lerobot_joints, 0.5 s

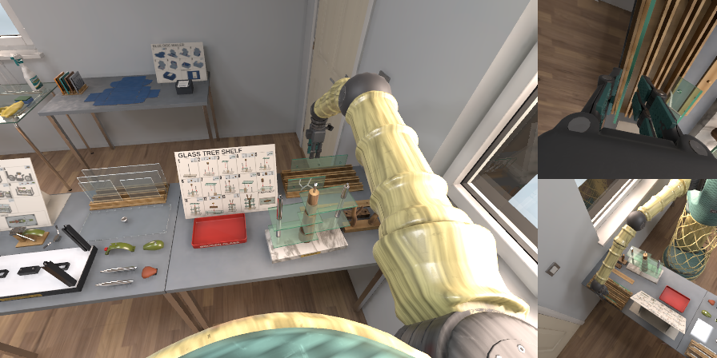R joints 98 26 1 44 -6 -54 -96, 917 -600 133, 0 0 -100, -96 26 0, 30. Torso joints 811. Base. Head -23 45. Camera 126 -33 894, 65 -27 -71, -38 -92 0
{"j1.pos": 98.3, "j2.pos": 25.7, "j3.pos": 1.4, "j4.pos": 44.1, "j5.pos": -6.2, "j6.pos": -53.6, "j7.pos": -96.3, "grip.pos": 26, "t1.pos": 810.5, "forward.pos": 0.0, "left.pos": 0.0, "turn_left.pos": 0.0, "pan.pos": -22.6, "tilt.pos": 44.8}

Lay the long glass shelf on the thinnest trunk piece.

{"j1.pos": 93.1, "j2.pos": 25.6, "j3.pos": 3.1, "j4.pos": 39.9, "j5.pos": -5.5, "j6.pos": -52.9, "j7.pos": -96.8, "grip.pos": 26, "t1.pos": 810.6, "forward.pos": 0.0, "left.pos": 0.0, "turn_left.pos": 0.0, "pan.pos": -22.5, "tilt.pos": 44.8}
